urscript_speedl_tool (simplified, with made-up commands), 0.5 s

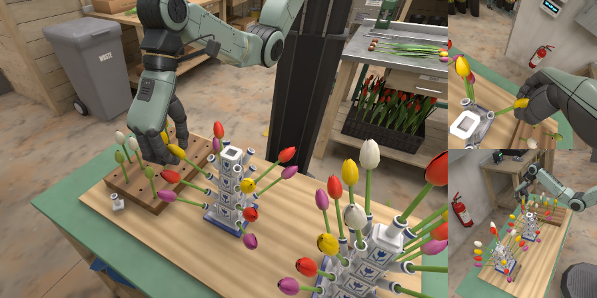R -107 342 394, 20 97 11, -50 20 -84, 21, tips 20 37 149, 30 77 150, 8 78 150, -14 50 71. Camera 1431, -1 66 76, 100 2 0

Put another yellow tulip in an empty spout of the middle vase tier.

speedl(in_tool([0.001, 0.001, 0.001, 0.00, 0.00, 0.00]), a=5)
rq_move(200)
set_thumb([-0.001, -0.010, 0.002])
set_index([0.000, 0.006, 0.000])
set_middle([0.000, 0.009, 0.001])
set_ring([0.000, 0.000, 0.000])
